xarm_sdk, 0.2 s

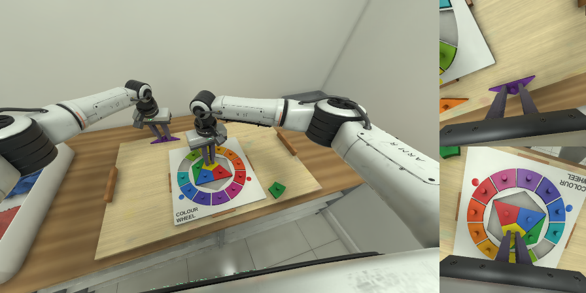R 501 -19 45, 0 -1 -100, -25 97 0, 12. L 676 179 41, 21 -2 -98, 9 100 0, 32. Base. Camera 148 -11 524, 66 -9 -74, -14 -99 0
right.set_servo_cartesian([500.8, -18.5, 44.5, -179.7, -0.3, -165.3])
right.set_gripper_position(81)
left.set_servo_cartesian([676.4, 178.7, 40.9, 179.9, 12.0, 174.9])
left.set_gripper_position(213)
base.move(0.0, 0.0, 0.0)

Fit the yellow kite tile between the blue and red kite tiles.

right.set_servo_cartesian([500.9, -18.7, 43.5, -179.7, -0.3, -165.4])
right.set_gripper_position(214)
left.set_servo_cartesian([676.6, 178.7, 41.3, 179.9, 12.0, 174.9])
left.set_gripper_position(0)
